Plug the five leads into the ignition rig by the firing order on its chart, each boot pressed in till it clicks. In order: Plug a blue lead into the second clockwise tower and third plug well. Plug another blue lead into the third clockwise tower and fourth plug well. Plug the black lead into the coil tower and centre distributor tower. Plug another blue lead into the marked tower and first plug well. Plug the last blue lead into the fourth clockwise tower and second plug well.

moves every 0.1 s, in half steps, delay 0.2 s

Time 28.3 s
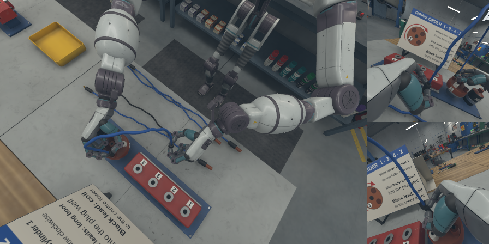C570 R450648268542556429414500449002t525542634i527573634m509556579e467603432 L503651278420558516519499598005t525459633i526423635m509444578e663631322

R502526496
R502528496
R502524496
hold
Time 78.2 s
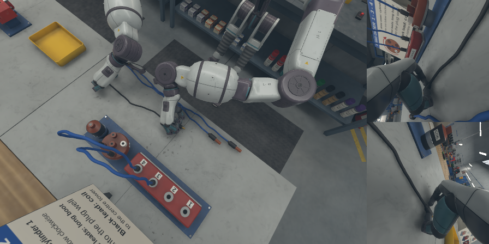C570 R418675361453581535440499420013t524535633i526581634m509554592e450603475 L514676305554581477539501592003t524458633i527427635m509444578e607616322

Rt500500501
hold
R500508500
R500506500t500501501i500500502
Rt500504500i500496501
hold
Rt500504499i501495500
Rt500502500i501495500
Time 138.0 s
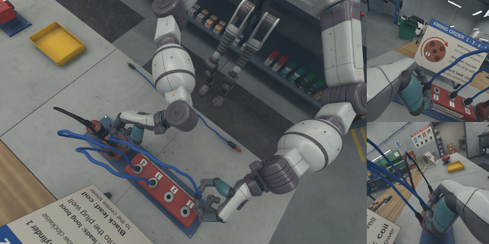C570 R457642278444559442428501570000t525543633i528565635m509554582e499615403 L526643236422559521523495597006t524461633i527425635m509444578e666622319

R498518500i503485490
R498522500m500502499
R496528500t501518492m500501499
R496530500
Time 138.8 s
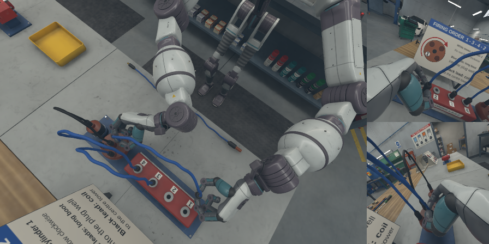C570 R456644278444558441428501570000t526543632i529564634m509556579e501616402 L526642236422559521523495597006t524461633i527425635m509444578e666622319

hold
R498528500
R498522500t501517493i502485492
R498514500t500512495i501492495m500499503e498496500
R498506500t499501499i499505499m500500507e496494500
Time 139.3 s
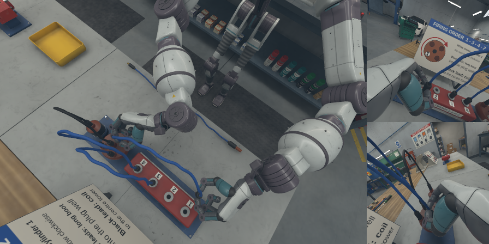C570 R456644278444558441428501570000t526543632i529564634m509556579e501616402 L526642236422559521523495597006t524461633i527425635m509444578e666623319

R498502500t499494501i498515501m500497510
R498500500t499492502i498516502m500499510
Rt498491502i497514502m500500507
Rt499496500i499504500m500501504
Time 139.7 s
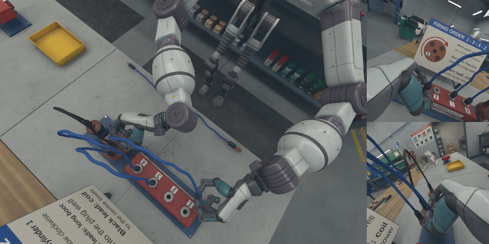C570 R456644278444559442428501570002t525541632i527574634m509553587e500615402 L526643236422559521523495597006t524461633i527425635m509444578e666623319

R506496505t500499500
R511492511t500501500i500498500
R520482522t500501500
R527474531500498500500t500499500i500501500
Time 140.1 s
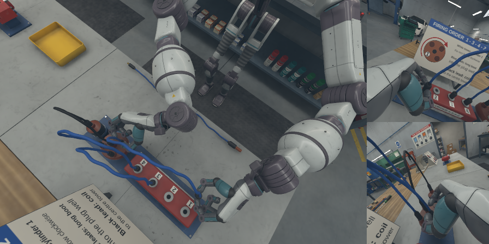C570 R457643279444559442428500570012t524535634i526581635m509554593e499615403 L526642236422559521523495597006t524461633i527425635m509444578e666622319

R528480539500490500500
R526492543502480500500e440516556
R520508544502472500500e430520571
R516516542500466500500e429522581
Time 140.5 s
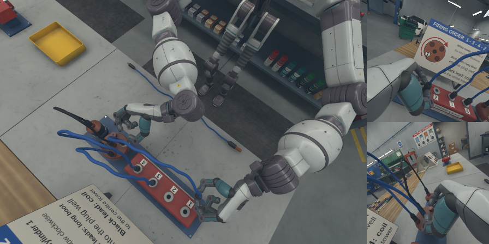C570 R463639285447558439425500566013t524535634i526582635m509554593e493617408 L526642236422559521523495597006t524461633i527425635m509444578e666622319

R514522544500464498500
R514522544500462498500
R516522544500462498500
R516522542500462500500e445510589
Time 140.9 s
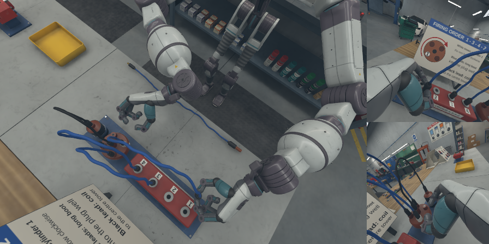C570 R467642295465559427410500543013t524534634i526582635m509554593e476623429 L526642236422559521523495597006t524461633i527425635m509444578e666622319

R514520540500462500500e449502589
R512520539500460498500e453500588
R509524533500460498500e459500586 L500502498
R503528528500462498500e464500579 L498504496
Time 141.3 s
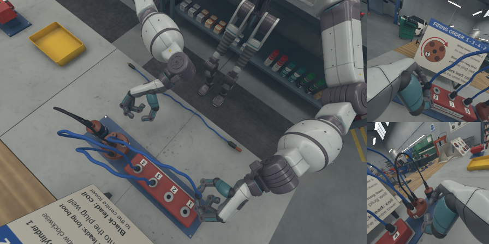C570 R471645302482559421402500521013t524534634i526582635m509554593e468624442 L526642236422559521523495597006t524461633i527425635m509444578e666622319

R496526520500462500500e468496573 L493500491
R493528513500460500500e471492567 L491504485
R491528511500460498500e476488562 L488502481
R491530513500462498500e478486558 L488506479
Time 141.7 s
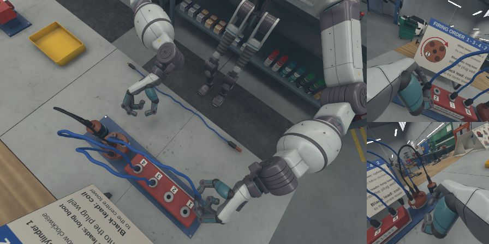C570 R472651307507559420400499491013t524534634i526582635m509554593e459623461 L525643234422559522523495597006t524461633i527425635m509444578e663622318

R491528513500462498500e479482552 L486504478t502494498
R491528511500462498500e481480544 L488504477t502495498
R491526511498462500500e482474536 L488502477t501495498
R491524509498466500500 L488502479
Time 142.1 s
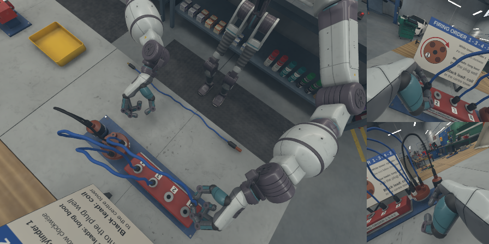C570 R472656309526559424405500468013t524534634i526582635m509554593e456621469 L523644230422559522523495597006t525461633i527425635m509444578e659622318

R491520509500474498500 L491506485
R493510505500482498500 L493502491
L498500496
hold
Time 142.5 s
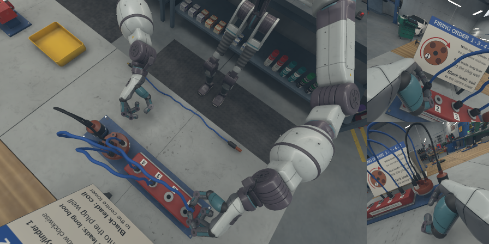C570 R471661311542559431414500448013t524534634i526582635m509554593e453616475 L520644226422558522523495597006t525461633i527425635m509444578e654622317

hold
hold
L497502494
L493506489500500502500
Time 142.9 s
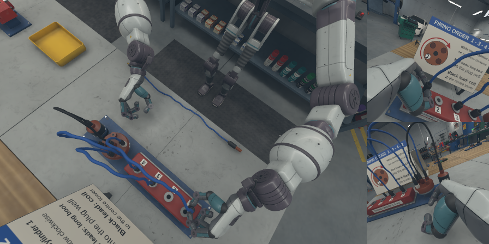C570 R471661311544559432416500446013t524534634i526582635m509554593e453614475 L520644226422558522523495597006t525461633i527425635m509444578e653622317

L488508483
L484514478498500502500
L486514482
L493516491
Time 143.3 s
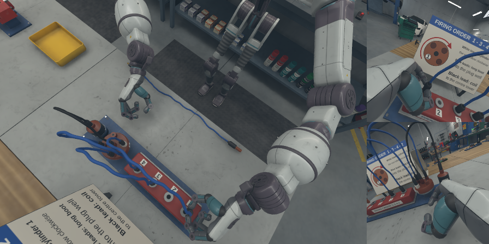C570 R471661311544559432416500446013t524534634i526582635m509554593e453614475 L518645223421558522523495597006t525461633i527425635m509444578e650622317

L498514498
L500514498
L500514498
L500514500
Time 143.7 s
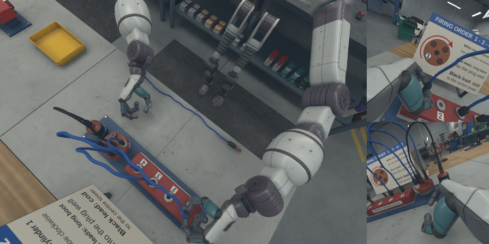C570 R471661311544559432416500446013t524534634i526582635m509554593e453614475 L517649221421558521523496597006t525461633i527425635m509444578e646623317

L500512500
L500506500
R500500500
hold
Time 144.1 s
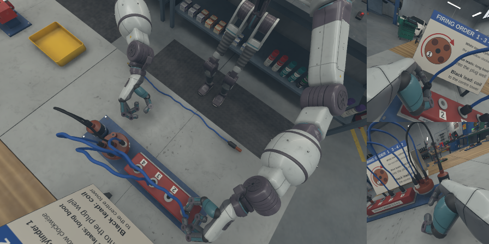C570 R471661311544559432416500446013t524534634i526582635m509554593e453614475 L517651221421558521523496597006t525461633i527425635m509444578e645625318

hold
L500508500t501494498m500500501
L500514500t501492497i501508496
L500522500i501509496
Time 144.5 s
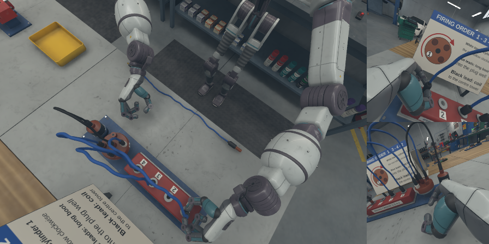C570 R471661311544559432416500446013t524534634i526582635m509554593e453614475 L517651221421558521523496597006t525461633i527425635m509444578e645625318

L500528500t501490496i502511495
L498530500t500488495i502512494
L498524500t501486494i503514493
L498524502502500500500t501484493i503515492
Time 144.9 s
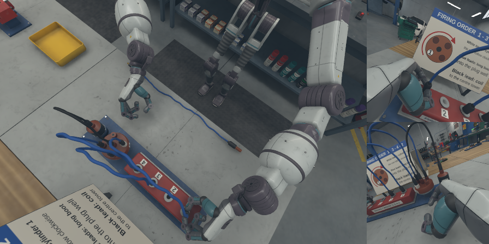C570 R471661312544559432416500446013t524534634i526582635m509554593e453614475 L517654221421557521523497597006t526461632i527425635m509444579e644626319

L498524502t500482492i503517491
L498524500t500482492i503518490e500502500
L498526500
L500520500
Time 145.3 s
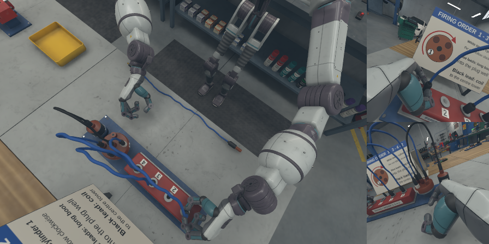C570 R471661312544559432416500446013t524534634i526582635m509554593e453614475 L517656221420557521523497597005t526460632i527425635m509444579e644627319

L498514500
L496516500
L496518500
L496520500
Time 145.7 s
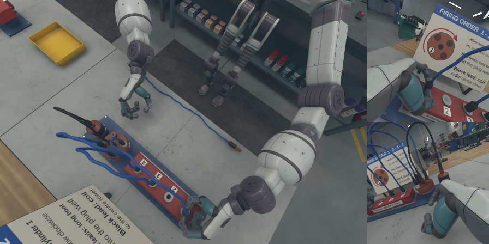C570 R471661312544559432416500446013t524534634i526582635m509554593e453614475 L517658221421557521523496597004t528461632i537428634m509444579e644627319

L494522499
hold
L496522500t500481492i493516491
hold
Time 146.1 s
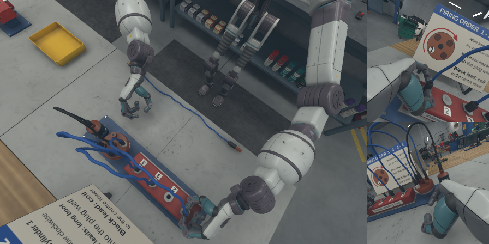C570 R471661312544559432416500446013t524534634i526582635m509554593e453614475 L517658221421557521523496597004t527461632i537428634m509444579e643627319

hold
L494514499t500486494i492512493
L494508499t500495498i495504498
L494504499t501500500i501500500
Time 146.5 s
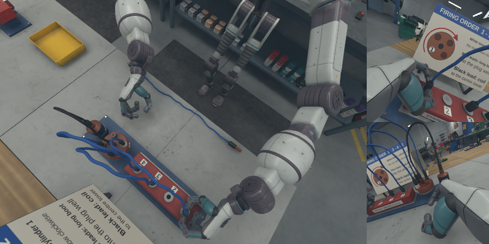C570 R471661312544559432416500446013t524534634i526582635m509554593e453614475 L517658221421557521523496597004t527461632i537428634m509444579e643627319

L498502500t502501500
L498500502t501501500i503500500
L496494502498500500500i501500500
L496484502498502500500t499503501i498495500m500501504
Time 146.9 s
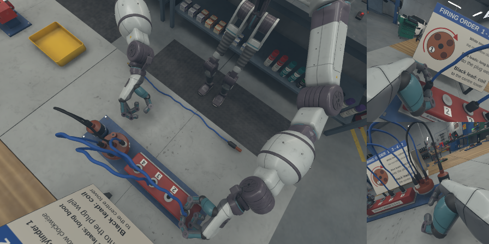C570 R471661311544559432416500446013t524534634i526582635m509554593e453614475 L517658221421557521523496597007t528462632i538426635m509444579e644627319

L496474502496502500500t498504501i495493501m500501507
L498468502496502500500i495493500
L498470502496504498500t498501500i494497500m500501506
L498474500496502498500t499498500i495500500m500501505
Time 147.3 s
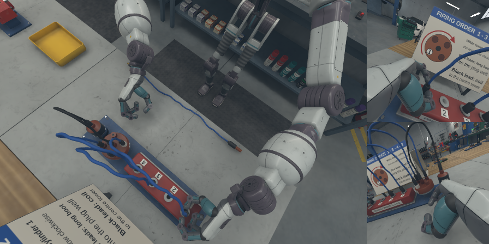C570 R471661311544559432416500446013t524534634i526582635m509554593e453614475 L516653221421558521524498597014t526466633i534420635m509445585e644626318

L498482500496502500500i495500500m500500505
L500490500t499498500i497500500m500500504
Li497500500
L500500500
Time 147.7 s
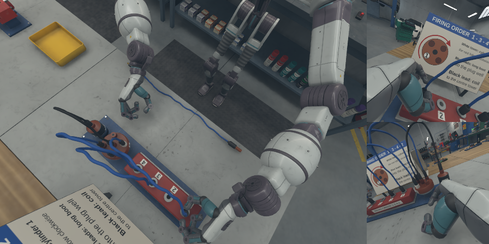C570 R471661311544559432416500446013t524534634i526582635m509554593e453614475 L516649221422559521526500597012t525465633i528419635m509446590e644624318

Lm500500501
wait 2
Lt500498500i500503500
Lt500496500i501505500
hold
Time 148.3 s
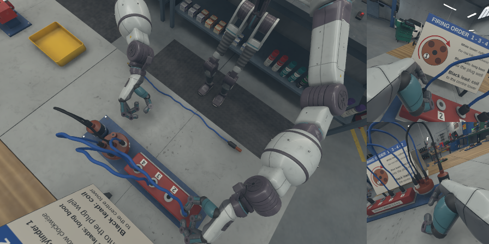C570 R471661311544559432416500446013t524534634i526582635m509554593e453614475 L516649221422559521526500597011t524464633i526419635m509446593e644624318

Li501505500
Li500505500
Lt500498500i500505500
Lt500497500i500505500
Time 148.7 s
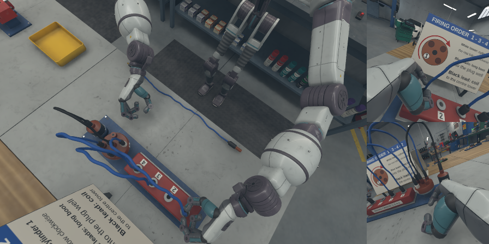C570 R471661311544559432416500446013t524534634i526582635m509554593e453614475 L516649221422559521526500597004t524460633i527426635m509446593e644624318

Lt500496500i501505500
Lt500496500i501505500
Lt500496500i501505500
Lt500496500i501505499
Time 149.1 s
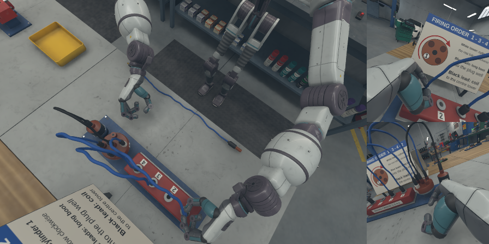C570 R471661311544559432416500446013t524534634i526582635m509554593e453614475 L516649221422559521526500597000t524457633i528432636m509446593e644624318

Lt500500499i500501499
Lt500493497i501507496m500500498
Lt501487493i502513492m500500496
Lt502482491i503517490
Lm500500496
Lm500500496
Lm500500496
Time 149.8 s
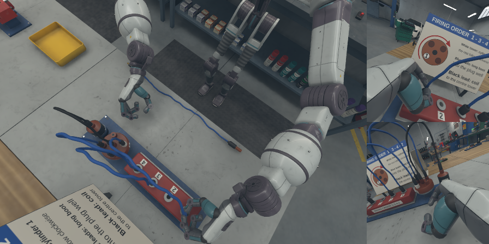C570 R471661311544559432416500446013t524534634i526582635m509554593e453614475 L516649221422559521526500597000t525456633i528433635m509446589e644624318

Lm500500496
Lm500500496
Lm500500496
L500502500m500500496
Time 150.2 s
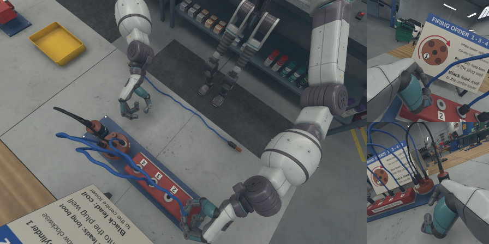C570 R471661311544559432416500446013t524534634i526582635m509554593e453614475 L516649221422559521526500597000t525455633i528433635m509446584e644624318

L500506500m500499497
L500510500
L498514500m500499499
L498518500
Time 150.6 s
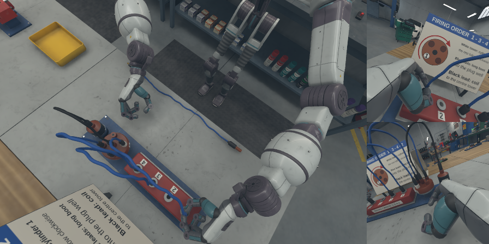C570 R471661311544559432416500446013t524534634i526582635m509554593e453614475 L516649221422559521526500597000t525455633i528433635m509445579e644624318

L498522500
L496526500
L496528500
L496532500
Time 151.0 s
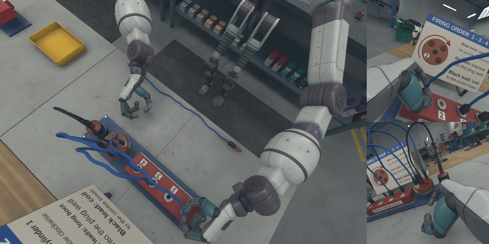C570 R471661312544559432416500446013t524534634i526582635m509554593e453614475 L516650221422559520526501597000t525455632i529433635m509444579e644625318

L496534500t501484493
L496534500
hold
hold
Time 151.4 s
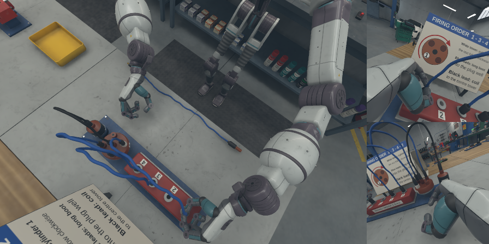C570 R471661312544559432416500446013t524534634i526582635m509554593e453614475 L516650221421559520526501597000t526455631i529433634m509444579e643625318

L496530500
L496524500i502515493
L496516500t500490497i501509496m500500503e504496498
L496508500t499502500i499495500m500500507
L496504500t499510503i498486501m500503511
Lt499512503i497484501m500502510
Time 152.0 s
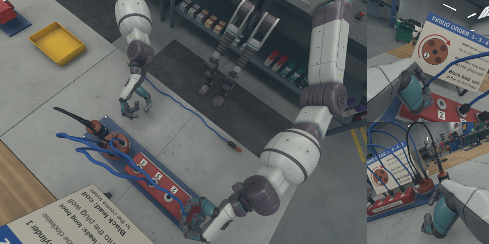C570 R471661312544559432416500446013t524534634i526582635m509554593e453614475 L516650221422559521526500597000t525455632i528432634m509445582e644624318

L498500500t499511502m500500507
L502496500t499504500i499496501
L508494499t500500499
L517492496i500501500
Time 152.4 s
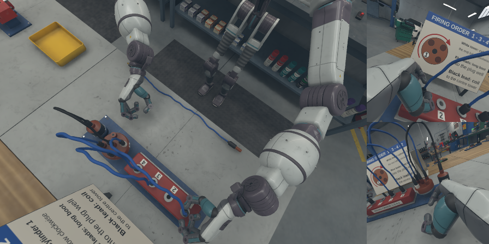C570 R471661311544559432416500446013t524534634i526582635m509554593e453614475 L515650221422559521526500597015t524467634i526417635m509446592e644624318

L529480493
L539472490
L537474490
L525482492
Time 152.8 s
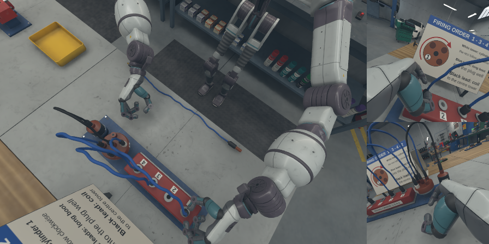C570 R471661311544559432416500446013t524534634i526582635m509554593e453614475 L519647220422559520526500597014t524466633i526418635m509446592e647623317

L510492497
L502498500
hold
hold
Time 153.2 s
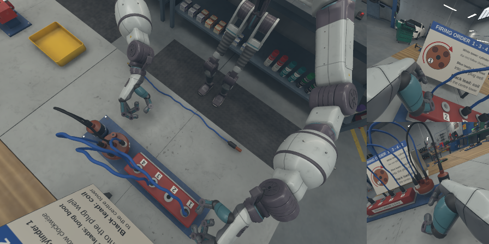C570 R471661311544559432416500446013t524534634i526582635m509554593e453614475 L524644219422559521526500597014t524466633i526418635m509446592e651622317

R499500506499500506500 L504502504498500496500t500501500i500499500
R496500516501500512500 L509502513497502492500
R495500530502502520500 L518500524493504487500
R492498539501504528500 L525498531490504481500
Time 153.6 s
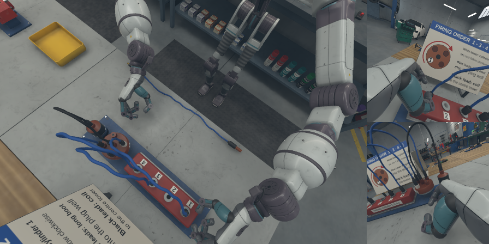C570 R471661312542560432416498446013t524534634i526582635m509554593e453615475 L524644220423561520526501597015t524466633i526417635m509446592e651621317

R493498546503506532500 L526498537488506477500
R491498547503506534500e497502534 L528500539489506475500
R491498547502506536500e497500534 L528502539489506475500
R491502547502506536500e497502534 L526502539489508475500
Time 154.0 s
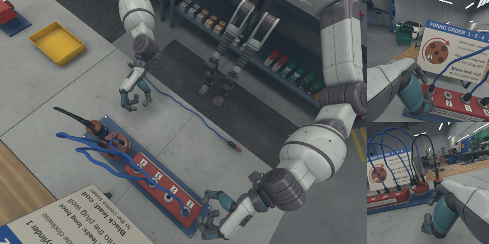C570 R468661321526568432416481449013t524534634i526582635m509554593e452616482 L530644227433572518529504595015t524467633i526417635m509446592e659619316

R491502547502506536500 L526502541489508475500e534476497
R489502547505504535500 L526502541489506475500e532476499
R489500547505504535500 L526498541489506475500e530478501
R491500547502506536500 L526500541489508475500e526480501
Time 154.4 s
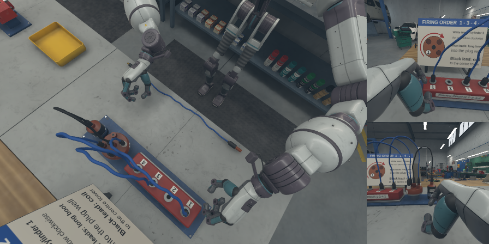C570 R465661331504574433422460452013t524534634i526582635m509554593e451616489 L536645235448584513534507594015t524467633i526417635m509446592e668615316

R491504547502506536500 L526504541489508475500
R491502545503506534500 L526502539489506475500
R489502545507506533500 L526502539489506475500
R489502545511504529500 L526502541489508475500
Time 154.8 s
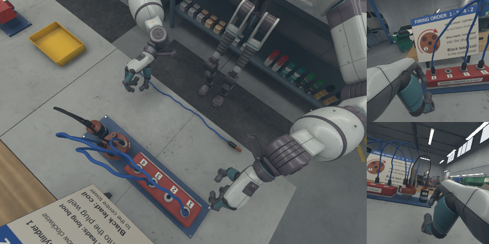C570 R462661342479573435435440454013t524534634i526582635m509554593e451617497 L543646244467594505541509591015t524467633i526417635m509446592e675610316

R490502541520504520500 L526506541489508475500
R490502537527504513500 L524510541489506475500
R486500535533506507500e488458503 L526518541489506475500
R486502535536506504500e488456495 L526522541489506475500
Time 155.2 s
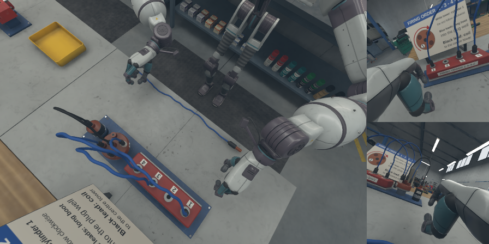C570 R459661352465576445443436448013t524534634i526582635m509554593e451614501 L550647253484599497547510588015t524467633i526417635m509446592e679608317

R488500535538506504500e488458495 L526522541489506475500
R488500535538504504500 L526524543489506473500
R486500535538504504500 L524522541489506473500e504490498
R486500535538506502500 L524524541489506475500
